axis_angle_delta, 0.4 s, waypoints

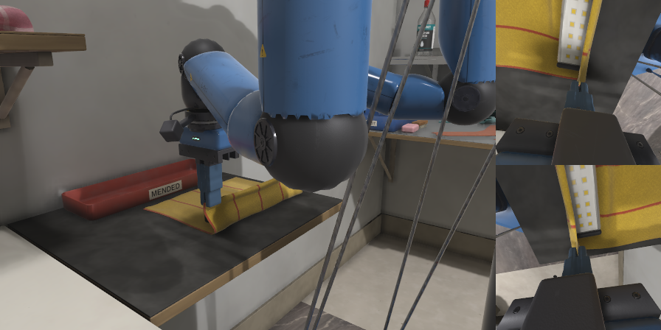R 347 -154 63, -1 0 -100, 100 1 -1, 2. L 345 89 64, 0 0 -100, -100 -1 0, 2. Base. Camera -124 518 293, 64 -72 -26, -75 -66 -2

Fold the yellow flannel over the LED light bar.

right position: 2.9 0.0 -1.6; rotation: -0.38 -0.91 -0.16 0.4; gripper: 0.0
left position: 3.0 0.0 -1.7; rotation: 0.54 -0.82 0.18 0.3; gripper: 0.0
base: 0.0 0.0 0.0
